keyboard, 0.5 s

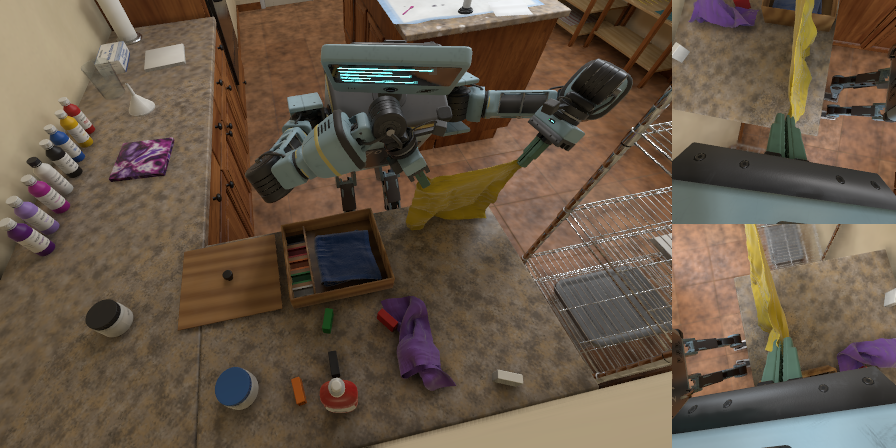R 184 591 534, 50 87 -3, 18 -14 -97, 2. L 442 593 592, -44 87 -21, -18 14 97, 2. Base. Camera 1763, -4 82 57, 100 5 0

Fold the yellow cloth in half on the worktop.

R> d9 f44 s45 i1 j3 x2 L> d8 f43 s46 i2 l2 x1
